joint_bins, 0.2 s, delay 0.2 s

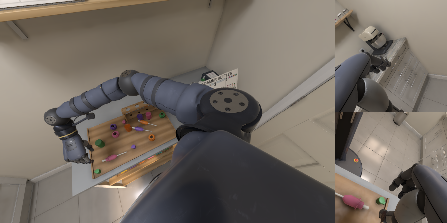R joints 76 7 -98 64 120 -78 -98, 463 47 150, -1 0 -100, -85 53 1, 25, tips 15 19 125, 15 74 126, 6 44 74, -10 40 66, -22 39 60. L joints 46 110 -47 141 43 -56 79, 429 421 385, 32 11 -94, -88 -32 -34, 96, tips 15 12 123, 21 -106 124, 4 -106 125, -13 -107 122, -28 -104 102. Torso joints 853. Base. Head -54 55. Camera 93 -57 703, 34 -46 -82, -81 -59 0

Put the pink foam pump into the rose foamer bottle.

120 123 127 115 124 130 119 65 128 128 128 128 128 128 128 128 128 128 128 128 128 128 128 128 128 128 128 127 128 128 255 128 128 128 128 128 128 128 128 128 128 128 128 128 128 128 128 128 128 128 128 128
